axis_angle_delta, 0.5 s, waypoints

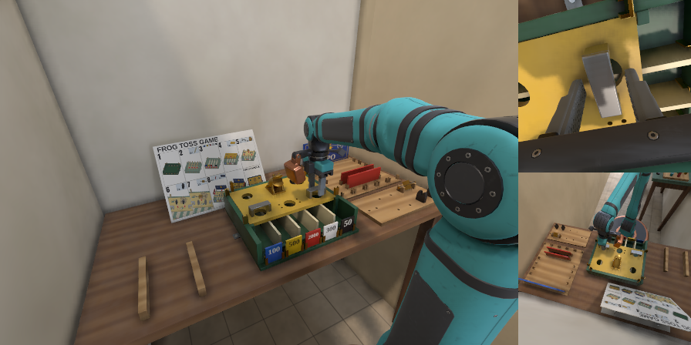R 531 -151 916, 1 0 -100, -100 2 -1, 44. Base. Camera -72 333 1354, 83 -36 -43, -43 -90 -6

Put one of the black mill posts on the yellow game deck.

position: -0.9 -2.7 4.1; gripper: 5.2
base: 0.0 0.0 0.0
